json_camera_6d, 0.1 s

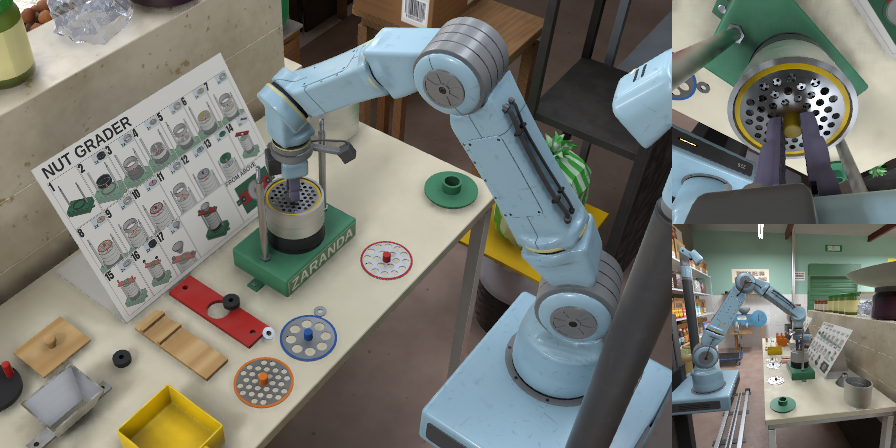R -72 -54 1398, 0 71 70, -27 -68 69, 13. Base. Camera 1091, 0 -71 -70
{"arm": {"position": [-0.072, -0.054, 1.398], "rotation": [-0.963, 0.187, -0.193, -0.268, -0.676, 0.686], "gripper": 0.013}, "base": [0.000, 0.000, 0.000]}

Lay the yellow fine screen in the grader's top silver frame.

{"arm": {"position": [-0.072, -0.050, 1.402], "rotation": [-0.963, 0.185, -0.194, -0.268, -0.678, 0.685], "gripper": 0.000}, "base": [0.000, 0.000, 0.000]}
